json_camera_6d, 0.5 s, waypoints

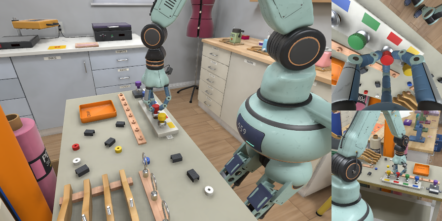R -38 -15 717, -2 87 50, 44 45 -78, 21, tips 0 -18 146, 16 10 146, -16 8 146. Base. Camera 412, 1 -87 -50
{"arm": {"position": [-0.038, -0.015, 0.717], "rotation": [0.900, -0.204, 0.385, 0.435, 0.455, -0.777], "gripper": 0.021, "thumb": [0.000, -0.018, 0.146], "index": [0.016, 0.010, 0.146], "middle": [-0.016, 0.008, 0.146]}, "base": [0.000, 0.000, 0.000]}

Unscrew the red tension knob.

{"arm": {"position": [-0.037, -0.015, 0.716], "rotation": [0.363, -0.456, 0.813, 0.932, 0.193, -0.308], "gripper": 0.028, "thumb": [0.000, -0.023, 0.146], "index": [0.020, 0.012, 0.147], "middle": [-0.020, 0.010, 0.146]}, "base": [0.000, 0.000, 0.000]}
